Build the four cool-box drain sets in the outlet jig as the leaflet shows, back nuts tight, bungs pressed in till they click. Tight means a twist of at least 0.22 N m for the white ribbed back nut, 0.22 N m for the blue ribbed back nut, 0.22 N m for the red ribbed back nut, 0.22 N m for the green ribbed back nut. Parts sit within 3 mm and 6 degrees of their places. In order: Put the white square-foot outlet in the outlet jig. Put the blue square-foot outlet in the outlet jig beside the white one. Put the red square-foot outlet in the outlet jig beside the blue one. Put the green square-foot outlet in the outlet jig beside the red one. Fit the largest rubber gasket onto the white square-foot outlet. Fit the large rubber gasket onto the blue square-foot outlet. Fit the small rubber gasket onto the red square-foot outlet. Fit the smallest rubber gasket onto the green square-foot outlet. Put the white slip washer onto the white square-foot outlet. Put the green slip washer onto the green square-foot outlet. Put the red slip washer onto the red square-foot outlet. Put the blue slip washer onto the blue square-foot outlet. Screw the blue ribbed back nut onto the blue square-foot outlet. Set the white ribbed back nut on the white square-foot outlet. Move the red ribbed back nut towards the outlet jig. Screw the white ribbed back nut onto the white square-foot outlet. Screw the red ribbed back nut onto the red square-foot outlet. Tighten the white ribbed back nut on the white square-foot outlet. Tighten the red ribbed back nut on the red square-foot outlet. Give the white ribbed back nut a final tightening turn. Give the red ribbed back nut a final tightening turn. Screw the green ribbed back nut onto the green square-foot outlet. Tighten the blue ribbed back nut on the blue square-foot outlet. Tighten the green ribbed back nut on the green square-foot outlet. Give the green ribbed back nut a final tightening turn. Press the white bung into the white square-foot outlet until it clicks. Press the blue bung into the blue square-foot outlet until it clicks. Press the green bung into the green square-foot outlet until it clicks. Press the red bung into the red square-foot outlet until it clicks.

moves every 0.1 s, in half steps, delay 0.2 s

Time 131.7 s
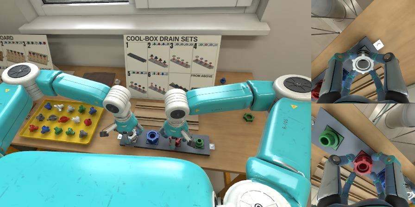C551 R508646323500600500403500525055t500466623i534500623m500535623r466500623e580584317 L463646330499600500400499506041t500527623i527500622m500473622r473500622e393580343

R501498498500516500500t500504499i494500498m500493498r506500498 L498498499501498498500t500502500i502500500m500498500r498500500
R500500500500550500500t500508496i490500495m500487494r510500495 L498498499501496498500t500503500i503500500m500497500r497500500
R500500500500588500500t500513494i483500492m500481491r516500492 L500498500500494500500t500506500i505500500m500495500r494500500
R498500499500606500500i485500494m500483493r514500495 L501498498499490502500t500510500i510500500m500490500r490500500
R500498500502608501500t500513495i485500494m500481493r515500495 L499496497500478500500t500510501i511500501m500489501r489500501
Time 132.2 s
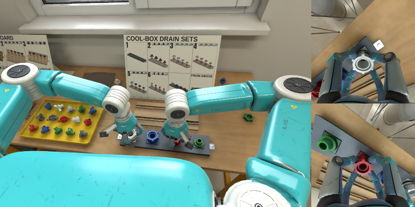C551 R508647323500600500414500552041t500473622i524500621m500527622r475500621e580586317 L463646330500600500400500504047t500530623i530500622m500470622r470500622e393580343

R500498500502608501500t500512496 L499494497500442500500t500505501i507500501m500494501r494500501
R501498498501610503500i485500494r516500494e502508497 L500494500500410500500t500501500i502500500r498500500
R501498498501610503500 L500496500500396500500i499500500m500501500r501500500
R501498498500608500500 L501494498502392501500
R501500498500608500500 L499494497500390500500
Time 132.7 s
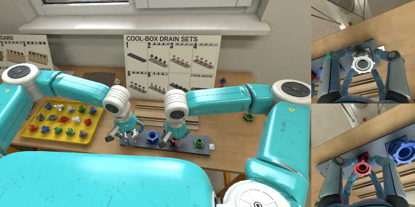C551 R508647323500600500500500600037t500476622i523500621m500527622r475500621e580589317 L463646330500600500411500454065t500539623i539500623m500460623r461500623e392581343

R501500498502610501500 L501496498500390500500
R499498497502610501500 L498496499500392500500
R499498497501608503500 L501496498500392500500e500498500
R499500497501608503500 L499496497500390500500
R499500497502608501500e500506500 L499496497500392500500
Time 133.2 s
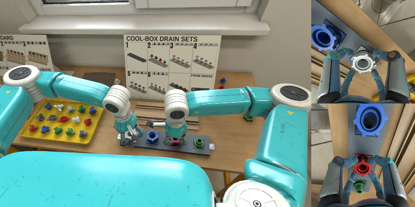C551 R508647323500600500585500552037t500476622i523500621m500527622r475500621e580592316 L463646330500600500493500400064t500539623i538500623m500461623r462500623e392582343

R499500497500608500500 L498496499500392500500
R499498497499608502500 L500496500502392501500
R499498497501610503500 L501496498501392503500
R497500498502610501500 L501496498500390500500
R497500498502608501500 L498498499500390500500
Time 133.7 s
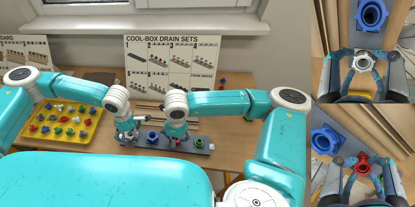C551 R508647323500600500589500455037t500476622i523500621m500527622r475500621e580595316 L463645330500600500582500442064t500539623i538500623m500461623r462500623e392584343

R497498498502608501500 L498498499500392500500
R499500497502610501500 L501496498500392500500
R498500499502608501500 L499496497500392500500
R498498499501608503500 L499496497502390501500
R498498499499608502500 L500496500501392503500
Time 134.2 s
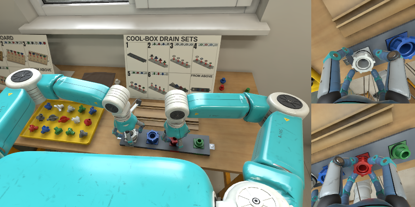C551 R508647323500600500507500400037t500476622i523500621m500527622r475500621e580600315 L463645330500600500592500540064t500539623i538500623m500461623r462500623e392586343

R498500499500610500500 L500498500499392502500
R498500499502610501500 L498498499500390500500e498502499
R498498499502608501500 L499496497500392500500
R500498500500602500500 L501496498502392501500
R499498502500564500500 L500498500502392501500
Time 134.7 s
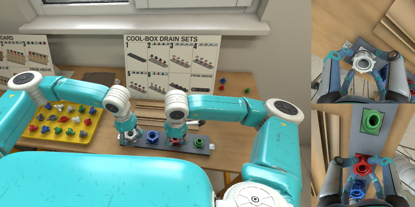C551 R508647323500600500418500442037t500476622i523500621m500527622r475500621e579605314 L463645330500600500513500599064t500539623i538500623m500461623r462500623e392588342

L500496500500390500500
L499496497500390500500
L500498500500400500500
L501496498500438500500
L501496498500478500500
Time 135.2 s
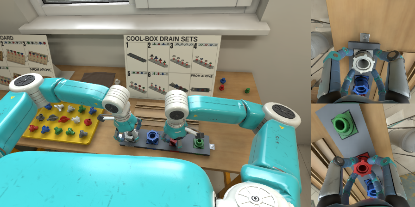C551 R508647323500600500403500477037t500476622i523500621m500527622r475500621e578607313 L463645330500600500422500563064t500539623i538500623m500461623r462500623e391591342

L498498499500496500500
L498498499
hold
R500498500500500500500
hold
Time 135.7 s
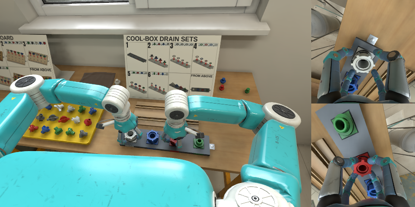C551 R508647323500600499403500477037t500476622i523500621m500527622r475500621e578607313 L463645330500600500412500547064t500539623i538500623m500461623r462500623e391591342

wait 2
Rt500509497i488500495m500483494r514500495 L500496500500502500500t500498500i498500500m500502500r502500500
Rt500504499i495500498m500493498r506500498 L501496498499504502500t500489500i489500500m500511500r511500500
Rt500499500i501500500m500501500r499500500 L501498498499506502500t500488500i488500500m500512500r512500500
Rt500498500i502500500m500502500r498500500 L500498500500516500500t500498500i497500500m500503500r503500500
Rt500497500i503500500m500503500r497500500 L500500500501552498500t500496498i492500497m500508497r508500497
R500498500500496500500t500496500i504500500m500503500r496500500 L501500498501588498500t500491497i486500495m500514495r514500495
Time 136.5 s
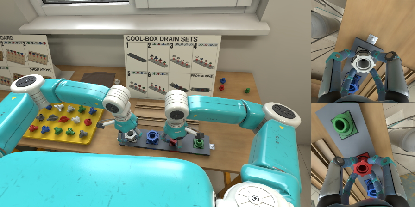C551 R508647323500600499403500477040t500475622i524500621m500528623r474500622e578607313 L463646330499600500414500551048t500531623i530500623m500469623r470500623e392591342

Rt500493500i509500501m500505500r493500501 L501500498500606500500t500488496i482500493m500518493r518500493
R500496500500496500500t500492500i509500501r492500501 L500498500500610500500
R500496500501488498500i507500501r495500501 L500498500500610500500t500488496i482500493m500518493r518500493
R498496499501476498500t500498501i503500501 L499498497501610498500m500518494
R498496499500440500500 L501498498501610498500
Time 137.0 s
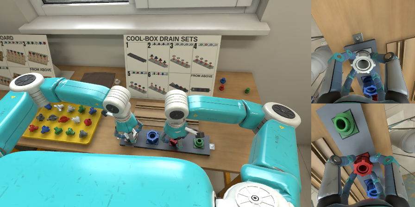C551 R508647323500600499404500474054t500466622i532500622m500534623r466500622e578607314 L463646330499600500483500599042t500528622i527500622m500473621r473500622e392589342

R499496497500404500500i501500501e509456508 L500498500500610500500
R501494498500388500500 L500498500500610500500
R501494498500384500500 L500498500500610500500
R501496498498384499500 L500498500500610500500
R501496498498384499500 L501498498498608499500
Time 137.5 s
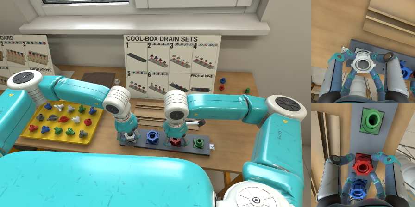C551 R508647323500600500448500415055t500466623i535500623m500534623r465500623e580599315 L463646330500600500576500565041t500527622i527500622m500473622r473500622e392586343

R498496499500384500500 L501498498499610497500
R500496500500384500500 L501498498501610498500
R501496498501384498500e499480504 L501498498500610500500
R501496498501384498500 L501498498500610500500
R499496497500384500500 L500498500498610499500
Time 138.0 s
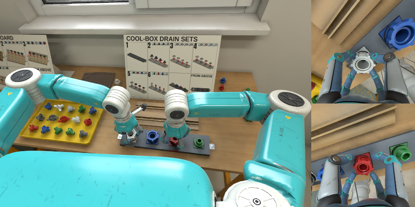C551 R508647323500600500552500414055t500466623i535500623m500534623r465500623e580595316 L463646330500600500595500468041t500527622i527500622m500473622r473500622e392584343

R499496497498384499500 L500498500498610499500
R500496500499384497500 L501498498500610500500
R500496500500384500500 L501498498501610498500
R501498498500384500500 L501498498500610500500
R501496498500382500500 L501498498500610500500
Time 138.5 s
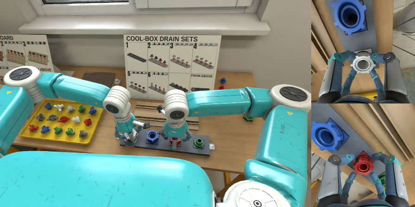C551 R508647323500600500600500507055t500466623i535500623m500534623r465500623e580591317 L463647330500600500520500402041t500527622i527500622m500473622r473500622e392583343

R498496499498384499500e499478504 L501498498498610499500
R498496499499384497500 L500498500498610499500
R501496498501384498500 L500498500500610500500
R501496498500384500500 L501498498500610500500
R500496500498384499500 L501498498500610500500
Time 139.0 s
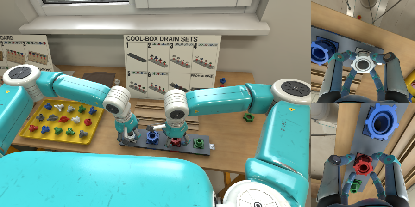C551 R508647323500600500539500592055t500466623i535500623m500534623r465500623e580587317 L463647330500600499426499433041t500527622i527500622m500473622r473500622e393581343

R500496500499384497500 L500498500500602500500e504488501
R499498497500384500500 L501498498500564500500
R499498497500384500500
R500496500501384498500 L500496500500504500500
R500496500499392497500
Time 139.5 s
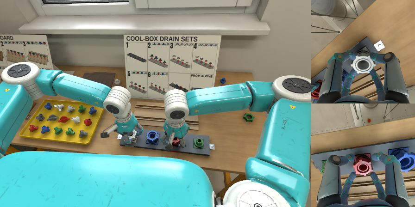C551 R508647323500600500436500577055t500466623i535500623m500534623r465500623e580585317 L463647330499600500400499506041t500527622i527500622m500473622r473500622e393580343

R501496498498432499500
R499496497500476500500
hold
R499498497500500500500
Rt500504500i495500500m500496500r503500500 Lt500491497i487499496m500514495r513499496
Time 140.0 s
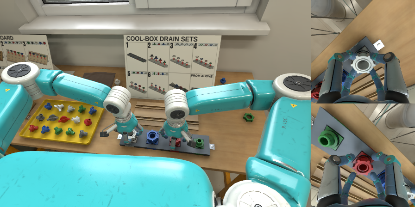C551 R508647323500600500403500524055t500466623i535500623m500534623r465500623e580583318 L463647330499600500400499507041t500527622i527500622m500473622r473500622e393580343

R500496500500502500500t500512500i488500500m500488500r511500500 Lt500497499i495500499m500505499r505500499
R500496500500504500500r511500500e500492500 Lt500501500i501500500m500499500r499500500
R500496500500506500500t500503499i495500498m500496499r504500499 L499498497500498500500t500502500i502500500m500498500r498500500
R500498500500516500500t500505498i490500496m500492497r509500497 Lt500503500i503500500m500497500r497500500
R500500500500552500500t500509495i482500492m500487494r516500493 L499498497500496500500t500504500i504500500m500496500r496500500
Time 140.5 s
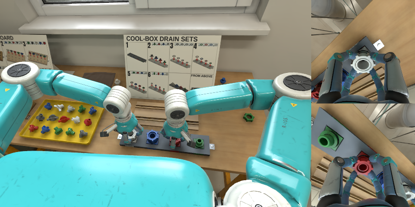C551 R508647323500600500404500527037t500474624i528500624m500525623r471500623e579582318 L463647330499600500400499506044t500529622i529500622m500471622r471500622e393579343

R500500500502588501500t500509496i485500494m500488495r514500495 L500496500500494500500t500509501i509500501m500491501r491500501
R501500498502604501500t500509496i484500494m500488495r515500494 L500496500500490500500t500510501i510500501m500489501r490500501
R501500498501608503500t500511496m500487495r517500494 L501496498500478500500t500506501i507500501m500493501r493500501
R499500497501610503500t500511495i484500494m500486494r518500493 L499496497502444501500t500502500i503500500m500497500r497500500
R499498497500610500500i485500494 L499494497502410501500t500499500
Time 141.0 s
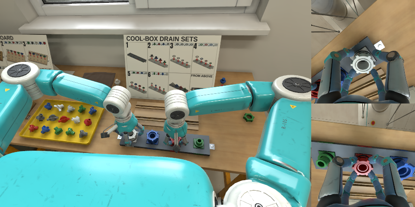C551 R508647323500600500449500586034t500475622i524500622m500523621r473500622e580585317 L463647330499600499400499496065t500539623i538500623m500461623r462500623e393580343

R499498497499608502500e500504500 L500494500500394500500
R499500497501608503500 L500494500500390500500
R499498497502608501500 L499496497500392500500
R499498497502608501500 L499496497502392501500
R498498499501610503500 L498496499502390501500
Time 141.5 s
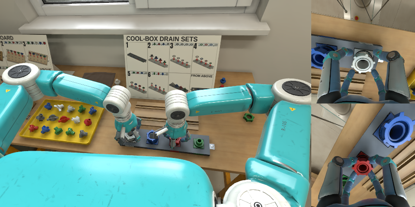C551 R508648323500600500548500588034t500475622i524500622m500522621r473500622e580588317 L463646330500600499445499417064t500539623i539500623m500461623r461500623e393581343

R498498499501610503500 L501496498500390500500
R498498499502608501500 L501496498500392500500
R498498499502608501500t500511496i485499494m499487495r518499493 L498496499500392500500
R498498499501610503500i485499494m499487495r518499493 L498496499500392500500
R498498499501610503500i485499494m499487495r518499493 L498496499502392501500
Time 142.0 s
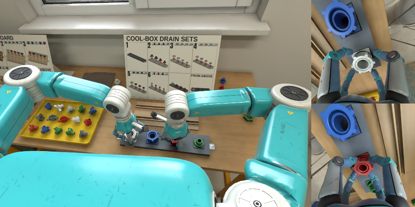C551 R508648323501600500600499505034t500475622i524500622m500522621r473500622e580592316 L463646330500600500543500410064t500538623i539500623m500461623r461500623e392583343

R497498501502608501500i485499494m498487495r518499493 L501496498502392501500
R497498501502608501500i485499494m498487495r518499493 L501498498500392500500
R497498501502608501500i485499494m498487495r518499493e498510499 L498498499500392500500
R499500502502608501500i485499494m498487495r518499493 L498496499500390500500
R499500502502610501500i485499494m498487495r518499493 L500496500500390500500
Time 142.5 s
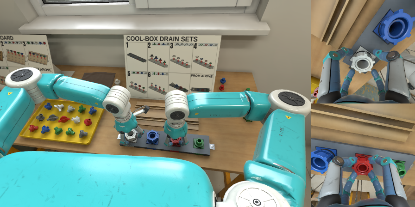C551 R508648323500600500556500417034t500475622i524500622m500522621r473500622e580596316 L463646330500600500599500490064t500538623i539500623m500461623r461500623e392585343

R499498502502610501500i485499494m498487495r518499493 L500498500502392501500e500502500
R501498503500608500500i485499494m498487495r518499493 L501498498501392503500
R501498503500610500500i485499494m498487495r518499493 L499496497500390500500
R502498501502610501500i485499494m498487494r518499493 L498496499500390500500
R502500501503610499500i485498494m497487494r518499493 L500496500500392500500
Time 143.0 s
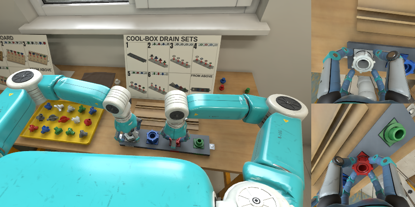C551 R508648323500600499458499409034t500475622i524500622m500522621r473500622e579601315 L463646330500600500560500580064t500538623i539500623m500461623r461500623e392587343

R502500501500610500500i485498494m497487494r518498493 L501498498500392500500
R502498501500602500500i485498494m497487495r518498493 L501498498499392502500
R502498501500564500500i486498494m497487495r518498493 L501496498499392502500
Ri486498494m497487495r518498493 L501496498502390501500e500504500
Ri486498494m497487494r518498492 L498496499502390501500
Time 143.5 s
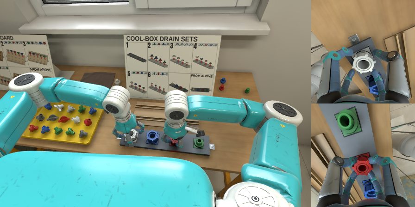C551 R508648323500600499403500475034t500475622i524500622m500522621r473500622e579606314 L463646330500600500463500593064t500538623i539500623m500461623r461500623e392590342

Ri486498494m497488494r519498492 L500496500500400500500
Ri486498494m497488494r519498492 L501498498500438500500
Ri486498494m497488494r518498493 L501498498500478500500
Ri486498494m497488495r518498493
Ri486498494m497488495r518498493
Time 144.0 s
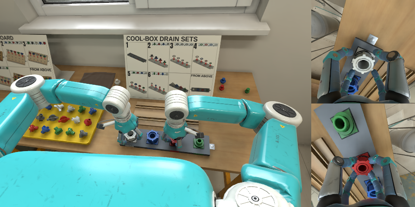C551 R508648323500600499403500476034t500475622i524500622m500522621r473500622e579606313 L463646330500600500412500547064t500538623i539500623m500461623r461500623e392591342

Rt500509497i489498496m497491496r514498495 Lt500496500i496500500m500504500r504500500
Rt500503499i496499499m499497499r505499499 L500496500t500488500i488500500m500512500r512500500
Rt500499500i501500500m500501500r499500500 L500496500500502500500
Rt500498500i502500500m500502500r498500500 L500496500500506500500t500496499i495500499m500506499r506500499
Rt500497500i503500500m500503500r497500500 L500496500500516500500t500494497i489500496m500510496r511500496
Rt500496500i504500500m500504500r496500500 L501498498500554500500t500489495i482500493m500516493r518500493
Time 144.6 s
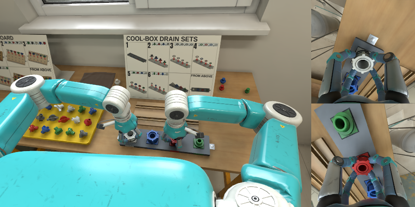C551 R508648323500600499403500476037t500473622i526500622m500524621r471500622e579606314 L463646330500600500413500549044t500529623i531500623m500471623r469500623e392591342

R501498498501498498500t500493500i508500500m500509501r494500500 L501500498500592500500i481500493m500517493r519500493
R501498498500496500500t500493501i509500501m500511502r497500501 L500500500500610500500t500488496i483500494m500517494r517500494
R498496499502494501500t500496501i506500501m500508502r498500501 L500498500500612500500t500488496
R501496498502490501500i502500501m500504501 L500498500500612500500
R501496498500476500500e503488502 L498498499501612498500m500517494
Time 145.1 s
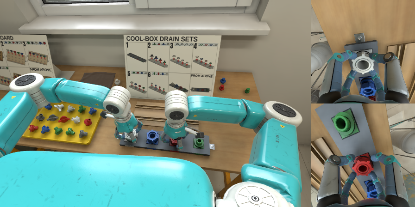C551 R508648323500600500404500474055t500465623i535500623m500534623r466500623e579606313 L463647330499600500474500597041t500527622i527500621m500473621r473500622e392589342

R501496498498440499500 L498498499501612498500
R498494499499404497500 L500498500500612500500
R498494499500388500500 L500498500500614500500
R498496499500384500500 L500498500500612500500
R500496500500384500500 L500498500500612500500
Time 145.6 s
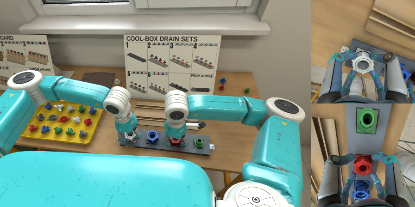C551 R508648323500600500439500421056t500465623i535500623m500535623r466500623e579602315 L463647330500600500572500569041t500527622i527500621m500473622r473500622e392587343

R501494498501384498500 L500498500500612500500
R501496498501384498500 L500498500500612500500
R498496499498384499500 L500498500498614499500
R500496500498384499500 L500498500498614499500e502484501
R500496500500384500500 L500498500501612498500
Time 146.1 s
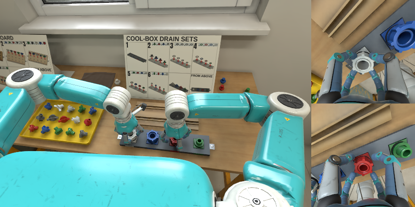C551 R508648323500600500543500410056t500465623i535500623m500535623r466500623e580597316 L463647330500600500596500471041t500527622i527500621m500473622r473500622e392585343

R501496498500384500500e501478503 L500498500501612498500
R499496497501384498500 L500498500500612500500
R498496499501384498500 L500498500500612500500
R500498500498384499500 L500498500500614500500
R500498500498386499500 L500498500500614500500
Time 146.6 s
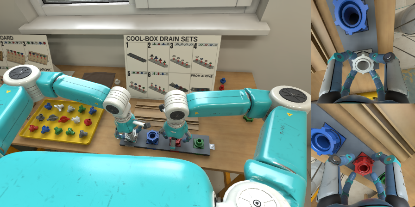C551 R508648323500600500600500497056t500465623i535500623m500535623r466500623e580592316 L463647330500600500522500402041t500527622i527500622m500473622r473500622e393582343

R501496498500384500500 L500498500500608500500
R501496498500384500500 L500498500500580500500
R498496499500384500500 L498498499500552500500
R498496499499384497500 L500498500500540500500
R501496498499384497500e498480503 L500498500500538500500
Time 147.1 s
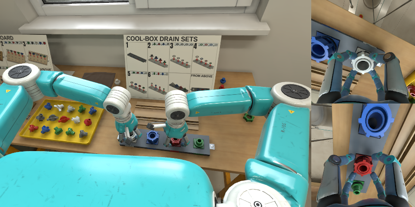C551 R508648323500600500549500587056t500465623i535500623m500535623r466500623e580589317 L463647330500600500443500418041t500527622i527500622m500473622r473500622e393581343

R501496498500384500500 L500498500500536500500
R500498500500384500500 L501498498500536500500
R498498499499384497500 L500498500500538500500
R498496499499390497500 L500498500500536500500
R500498500500500500500 L500498500500500500500
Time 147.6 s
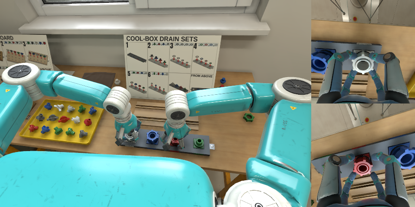C551 R508648323500600500445500584056t500465623i535500623m500535623r466500623e580585317 L463647330499600500418499442041t500527622i527500622m500473622r473500622e393580343

hold
hold
R499496497
R499496497
Li484500495m500516494r515500495
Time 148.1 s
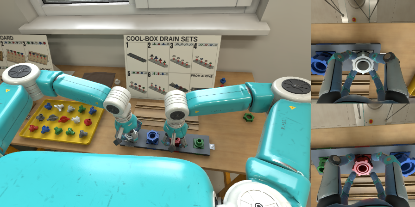C551 R508648323500600500445500584056t500465623i535500623m500535623r466500623e580586317 L463647330500600499418499442040t500527622i527500622m500473622r473500622e393580343

R498496499500480500500 Lt500494498i492500498m500508498r507500498
R497496501500448500500 L499496497500498500500t500501500i501500500m500500501r500500501
R497496501500418500500 Lt500502500i502500500m500498500r499500500
R500496500498398499500 Lt500503500i503500500m500497500r498500500
R501496498499418497500 Lt500504500i503500500m500496500r496500500
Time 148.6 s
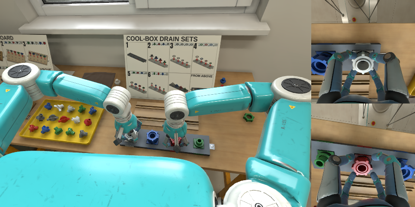C551 R508648323500600500419500559056t500465623i535500623m500535623r466500623e579585318 L463647330500600500419499442043t500529622i529500622m500472622r472500622e393580343

R500496500501460498500 Lt500510500i510500500m500490500r490500500
R498496499 L500490500t500515500i516500500m500484500r484500500
L501478498t500512501i514500501m500486501
L501466498t500506501i507500501m500493501r492500501
L501458498i501500501r498500501
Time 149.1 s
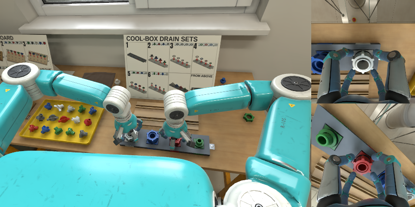C551 R508648323500600500403500525056t500465623i535500623m500535623r466500623e579584318 L463645330499600499419499442071t500543623i542500622m500458623r459500622e393579343

L499454494500498500500t500499500
L498454489500494500500i499500500
L498466482501492498500
L496484476501492498500
L497494479
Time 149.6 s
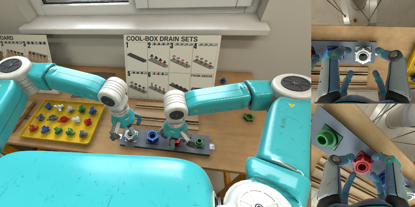C551 R508648323500600500403500525056t500465623i535500623m500535623r466500623e579584318 L463635328500600500421500439074t500544623i544500623m500456623r456500623e392573343

hold
hold
R501496498t500501500i499500500m500499500r501500500
R504494498499502502500t500510500i490500500m500491500r509500500
R505494496501504503500t500512500i488500500m500488500r512500500
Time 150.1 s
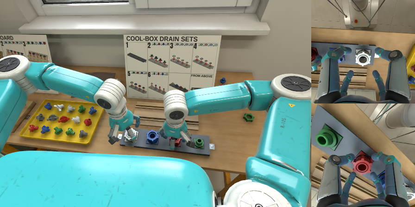C551 R508648323500600500403500525056t500466623i535500623m500535623r466500623e579584318 L463635326500600500422500437074t500544623i543500623m500456623r456500623e392573343

R503496495502506501500t500502499i497500499m500497499r503500499
R501498498500516500500t500505498i491500497m500491497r509500497
R501498498500554500500t500511495i486500494m500484494r514500494
R499498497500592500500t500514495i482500493m500481493r518500493e500506500
R499500497501608503500t500513495m500485494
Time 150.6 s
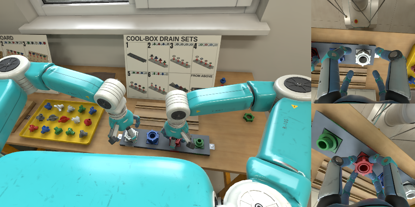C551 R509648323500600500410500545038t500474623i526500622m500525622r475500622e580584317 L463635326500600500422500437074t500544623i543500623m500456623r456500623e392573343

R498500499501612503500i483500493
R498500499500612500500m500487495r514499494
R498500499500612500500i484499493r514499494
R498500499502614501500i484499493r514499494e500510500
R500500500502614501500
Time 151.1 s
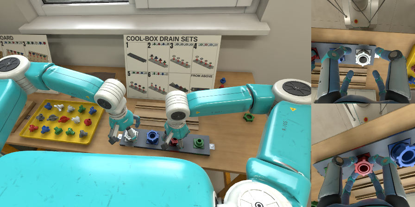C551 R509648323500600500493500600037t500474623i525500622m500524622r476500622e580588317 L463635326500600500422500437074t500544623i543500623m500456623r456500623e392573343

R500498500502614501500i484499493m501487495r514499494
R500498500502614501500i484498493m501487495r514498494
R502500501502612501500i484498493m501487495r514498494
R502500501502612501500i484498493m501487495r514498494
R502498501502614501500i484498493m501487495r514498494
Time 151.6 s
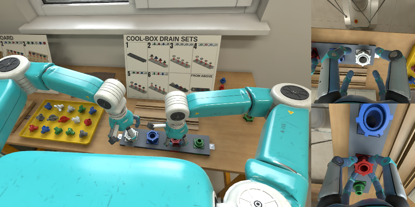C551 R508648323500600500584500554037t500474623i525500622m500524622r477500622e580591316 L463635326500600500422500437074t500544623i543500623m500456623r456500623e392573343

R502498501500614500500i484498493m501487495r514498494
R502500501500614500500i484497493m501487495r514497494e498510499
R502500501500612500500i484497493m501487495r514497494
R503498499500614500500i484497493m501487495r514497494
R503498499500614500500i484497493m502487495r514497495
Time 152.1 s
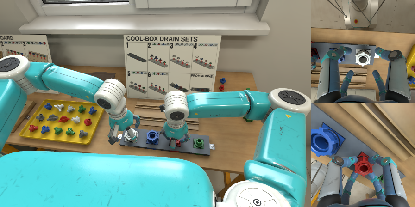C551 R508648323500600500588500453037t500474623i525500622m500524622r477500622e580595316 L462635326500600500422500437074t500544623i543500623m500456623r456500623e392573343

R503500499501614498500i484497493m502487495r513497495
R503500499501614498500i484497493m502487495r513497494
R504500498500614500500i484496493m502487495r514496494
R504500498500608500500t500513494i484496493m502487495r514496494
R504500498500582500500i484496493m502488495r513496494
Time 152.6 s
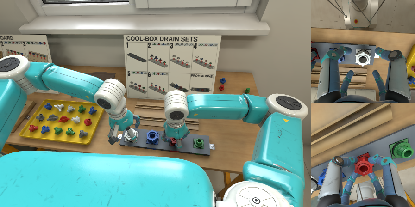C551 R508648323500600499501499400037t500474623i525500622m500524622r476500622e580600315 L462635326500600500422500437074t500544623i543500623m500456623r456500623e392573343

R502498497500554500500i484496493m502488495r513496494
R502498497500538500500t500513495i484496493m502488495r513496495
R502500497500536500500i484496493m502488495r513496495
R502500497501536498500i484496493m502488496r513496495
R502498497501536498500t500514494i484496493m502488495r514496494
